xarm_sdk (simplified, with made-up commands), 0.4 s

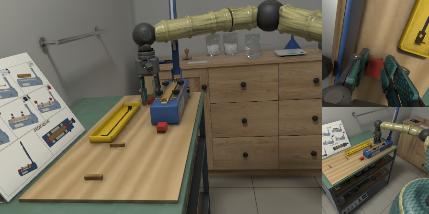R 904 -221 39, 0 0 -100, 97 25 0, 36. Base. Camera 331 887 353, 42 -87 -28, -91 -41 -10
arm.set_servo_cartesian([903.7, -221.1, 39.1, 180.0, 0.0, 104.5])
arm.set_gripper_position(274)
base.move(0.0, 0.0, 0.0)

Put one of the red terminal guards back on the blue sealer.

arm.set_servo_cartesian([903.6, -220.5, 37.5, 179.9, 0.0, 104.5])
arm.set_gripper_position(122)
